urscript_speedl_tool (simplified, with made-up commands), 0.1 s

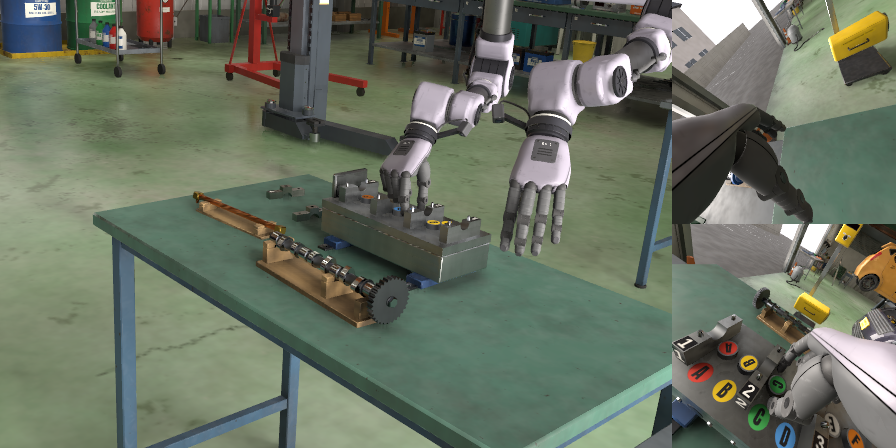R 177 507 1549, 13 99 -11, -65 0 -76, 23, tips 15 20 124, 23 71 126, 5 44 66, -12 42 59, -27 39 53. L 289 400 1155, 0 100 0, 34 0 94, 96, tips 15 12 123, 26 -105 124, 5 -106 125, -16 -106 122, -40 -102 103. Base. Camera 609, 2 33 94, 100 -6 0

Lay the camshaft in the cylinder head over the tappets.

right: speedl(in_tool([0.012, 0.000, -0.069, 0.00, 0.00, 0.00]), a=5)
right: rq_move(191)
right: set_thumb([0.000, 0.000, 0.000])
right: set_index([0.000, 0.000, 0.000])
right: set_middle([0.000, -0.007, 0.031])
right: set_ring([0.001, -0.010, 0.028])
right: set_little([0.000, 0.000, 0.000])
left: speedl(in_tool([0.000, 0.000, 0.000, 0.00, 0.00, 0.00]), a=5)
left: rq_move(0)
left: set_thumb([0.000, 0.000, 0.000])
left: set_index([0.000, 0.000, 0.000])
left: set_middle([0.000, 0.000, 0.000])
left: set_ring([0.000, 0.000, 0.000])
left: set_little([0.000, 0.000, 0.000])
set_base([0.000, 0.000, 0.00])
